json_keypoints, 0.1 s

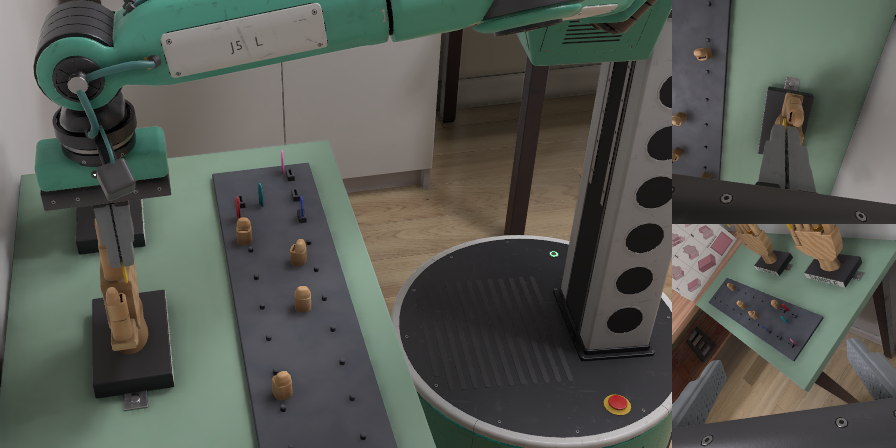R 458 8 261, 31 77 -55, 75 -56 -36, 110. L 655 589 196, -1 0 -100, 99 10 -1, 1. Base. Camera 515 1314 787, -7 -78 -62, -100 9 0
{"right": {"points": [420.1, -84.4, 327.2, 409.0, 44.6, 284.3, 506.1, -28.0, 237.5]}, "left": {"points": [655.7, 588.4, 316.4, 664.8, 589.9, 196.3, 644.3, 587.9, 196.5]}, "base": [0.0, 0.0, 0.000]}

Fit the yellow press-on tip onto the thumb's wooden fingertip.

{"right": {"points": [419.7, -84.4, 327.3, 408.5, 44.7, 284.5, 505.7, -27.9, 237.7]}, "left": {"points": [662.9, 589.3, 314.8, 672.7, 590.3, 194.8, 652.8, 588.3, 194.8]}}
